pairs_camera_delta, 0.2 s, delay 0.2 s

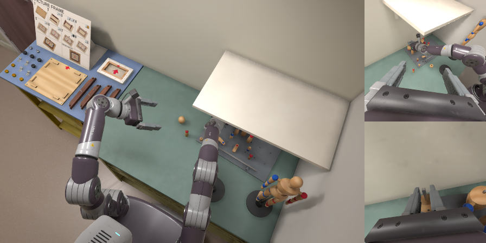R 246 -80 1352, 48 -52 70, 85 47 -23, 25. L -104 -23 999, 80 13 59, 19 88 -44, 94. Base. Camera 1284, 0 -44 -90

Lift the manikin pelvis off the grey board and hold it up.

R: position x=+0 y=+0 z=+0 rotation rx=-0.1 ry=-0.2 rz=-0.5 grip=-25 | L: position x=+0 y=+0 z=+0 rotation rx=+0.0 ry=+0.1 rz=+0.0 | base forward=+0 left=+0 turn_left=+0.0
